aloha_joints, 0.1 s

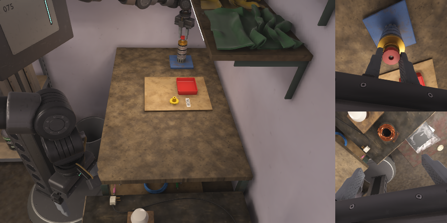R joints 102 41 -116 96 -71 7 145, 538 -333 285, 0 0 -100, 0 -100 0, 110. L joints 41 58 36 17 -49 -80 -113, 378 817 187, 0 0 -100, 99 -13 0, 31. Torso joints 945. Base. Camera 880 -578 929, -28 68 -68, 91 42 4
[0.719, 1.007, 0.629, 0.300, -0.855, -1.400, -1.972, 0.28, 1.781, 0.708, -2.023, 1.684, -1.241, 0.123, 2.531, 1.00, 0.945, 0.000, 0.000, 0.000]

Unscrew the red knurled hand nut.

[0.712, 1.006, 0.637, 0.308, -0.864, -1.400, -1.929, 0.01, 1.781, 0.708, -2.023, 1.684, -1.241, 0.123, 2.530, 1.00, 0.945, 0.000, 0.000, 0.000]
